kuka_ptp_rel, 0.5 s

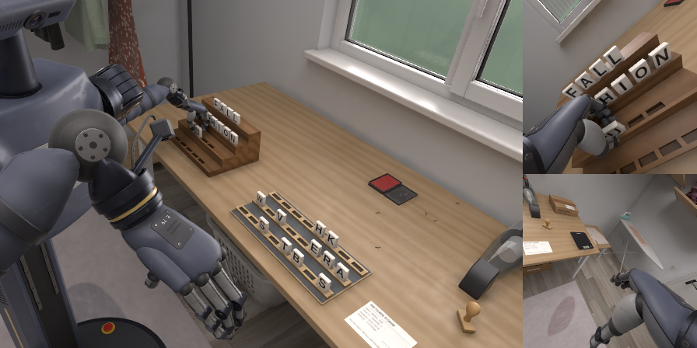R joints 102 50 -68 112 76 -98 58, 513 -203 1225, 0 0 -100, 100 0 0, 96, tips 15 -12 123, 21 106 124, 4 106 125, -13 107 122, -28 104 102. L joints -45 21 85 85 59 -60 -19, -3 754 850, 3 4 -100, -52 -85 -5, 22, tips 15 -29 124, 24 -65 126, 6 -66 125, -10 -41 60, -22 -40 53. Torso joints 720. Base. Camera 680 -490 1646, -26 78 -58, 93 36 8

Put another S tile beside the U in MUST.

L: PTP_REL {A1 -1.38, A2 -1.32, A3 -0.28, A4 13.99, A5 -4.49, A6 -6.18, A7 12.32}
L: GRIP(24.3)
L: SET_thumb({thumb_x -0.1, thumb_y 1.8, thumb_z 0.0})
L: SET_index({index_x 0.0, index_y -1.7, index_z -1.0})
L: SET_middle({middle_x 0.2, middle_y 2.8, middle_z -0.1})
L: SET_ring({ring_x 0.2, ring_y 1.0, ring_z 3.5})
L: SET_little({little_x 0.0, little_y -0.8, little_z 3.7})
